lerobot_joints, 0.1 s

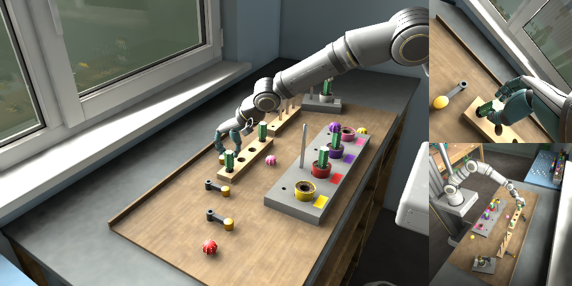R joints -36 46 -19 81 -5 21 31, 609 199 93, 0 0 -100, 100 0 0, 31, tips 13 18 105, 20 61 105, 5 61 105. Torso joints 536. Base. Camera 149 877 615, 51 -69 -52, -82 -57 -5
{"j1.pos": -36.2, "j2.pos": 45.6, "j3.pos": -19.4, "j4.pos": 81.2, "j5.pos": -5.1, "j6.pos": 20.8, "j7.pos": 30.8, "grip.pos": 38, "thumb_x.pos": 12.9, "thumb_y.pos": 17.7, "thumb_z.pos": 104.5, "index_x.pos": 20.1, "index_y.pos": 61.1, "index_z.pos": 105.4, "middle_x.pos": 5.2, "middle_y.pos": 61.2, "middle_z.pos": 105.1, "t1.pos": 536.5, "forward.pos": 0.0, "left.pos": 0.0, "turn_left.pos": 0.0}

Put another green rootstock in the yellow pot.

{"j1.pos": -36.2, "j2.pos": 47.1, "j3.pos": -19.5, "j4.pos": 81.2, "j5.pos": -5.0, "j6.pos": 19.4, "j7.pos": 31.2, "grip.pos": 27, "thumb_x.pos": 12.8, "thumb_y.pos": 22.5, "thumb_z.pos": 104.1, "index_x.pos": 20.1, "index_y.pos": 57.1, "index_z.pos": 104.9, "middle_x.pos": 5.2, "middle_y.pos": 56.1, "middle_z.pos": 105.2, "t1.pos": 536.5, "forward.pos": 0.0, "left.pos": -0.1, "turn_left.pos": 0.0}
